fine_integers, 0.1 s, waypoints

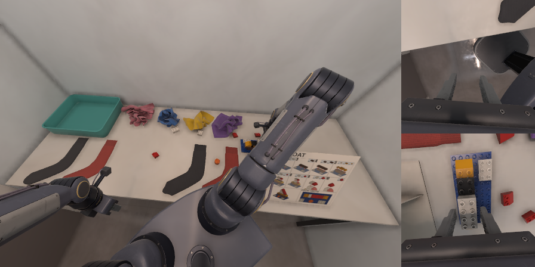R 209 -596 90, 0 -1 -100, 79 -61 1, 46. L 293 198 202, 0 0 -100, -80 -60 0, 44. Base. Head -33 55. Camera 33 -41 811, 49 -31 -82, -54 -84 0
20942,-59634,8999,28093,13881,4,4557,29312,19757,20158,-28121,13969,16,4388,0,0,0,-5685,9543

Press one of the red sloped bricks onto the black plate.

21113,-59794,10805,28183,13779,62,4557,29328,19839,20120,-28083,14048,20,4388,-2,-6,3,-5535,9556
